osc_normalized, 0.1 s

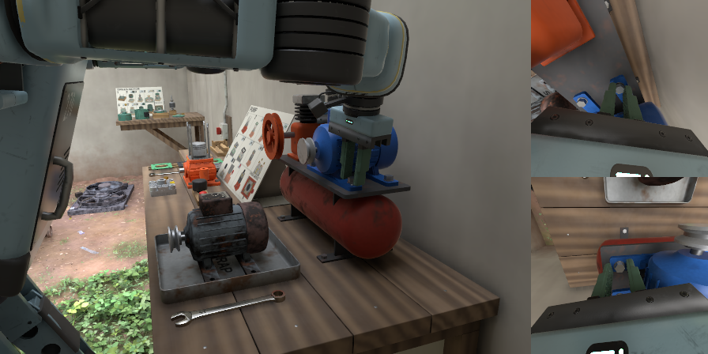R 570 -99 191, 0 16 -99, -18 97 15, 25. L 656 71 194, 0 -17 -99, 77 -63 11, 14. Base. Camera 185 -695 378, 32 91 -26, 94 -34 -2

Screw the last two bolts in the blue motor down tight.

[0.000, 0.000, 0.000, 0.000, 0.000, 0.000, 0.54, 0.000, 0.000, 0.000, 0.000, 0.000, 0.000, 0.99, 0.000, 0.000, 0.000]
